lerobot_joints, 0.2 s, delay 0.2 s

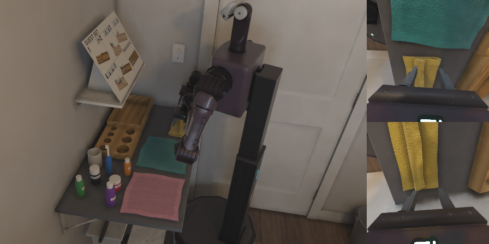R joints -25 1 3 128 -16 -87 86, 375 -225 73, 27 -2 -96, 91 32 25, 53. L joints 6 24 -69 122 25 -89 -24, 303 -14 70, 29 -11 -95, 91 34 24, 53. Torso joints 836. Base. Camera -305 1380 1160, 32 -76 -57, -90 -43 7
{"right_j1.pos": -24.7, "right_j2.pos": 0.9, "right_j3.pos": 2.6, "right_j4.pos": 127.5, "right_j5.pos": -15.9, "right_j6.pos": -86.6, "right_j7.pos": 85.6, "right_grip.pos": 48, "left_j1.pos": 5.8, "left_j2.pos": 24.4, "left_j3.pos": -69.4, "left_j4.pos": 121.8, "left_j5.pos": 25.5, "left_j6.pos": -89.3, "left_j7.pos": -24.3, "left_grip.pos": 48, "t1.pos": 835.6, "forward.pos": 0.0, "left.pos": 0.0, "turn_left.pos": 0.0}

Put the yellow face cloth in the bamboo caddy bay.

{"right_j1.pos": -24.3, "right_j2.pos": 0.3, "right_j3.pos": 2.8, "right_j4.pos": 127.3, "right_j5.pos": -15.9, "right_j6.pos": -87.2, "right_j7.pos": 85.1, "right_grip.pos": 48, "left_j1.pos": 5.6, "left_j2.pos": 24.0, "left_j3.pos": -68.7, "left_j4.pos": 121.6, "left_j5.pos": 25.3, "left_j6.pos": -89.9, "left_j7.pos": -25.0, "left_grip.pos": 48, "t1.pos": 835.7, "forward.pos": 0.0, "left.pos": 0.0, "turn_left.pos": 0.0}
